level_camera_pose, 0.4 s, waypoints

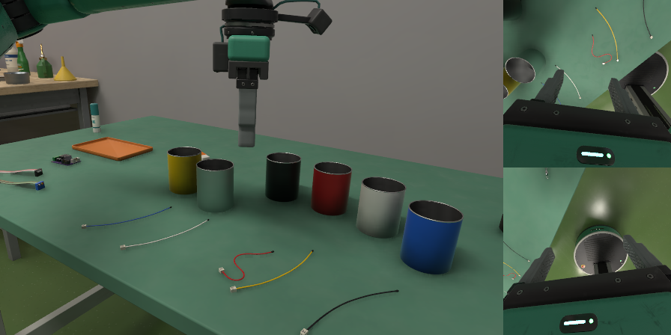R 240 80 61, 0 100 0, 13 0 -99, 110. L -4 114 483, 0 100 0, 1 0 -100, 72. Camera 302, 1 33 94, 100 -3 0
R560520265500600500513500401110 L499528371500600500501500400072

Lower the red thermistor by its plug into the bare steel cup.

L496539364500600500463500407047
